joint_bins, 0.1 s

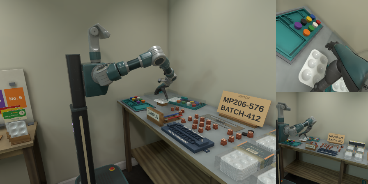R joints 112 20 -141 78 -8 45 91, 574 -15 72, 1 1 -100, -9 100 1, 96, tips 16 -30 112, 21 124 112, 4 124 113, -12 125 109, -29 121 89. Torso joints 628. Base. Camera -199 -1186 488, 42 87 -25, 90 -44 -4

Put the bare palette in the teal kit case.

128 128 128 128 128 128 128 255 127 127 128 128 128 128 128 128 128 128 128 128 128 128 128 128 128 128 128
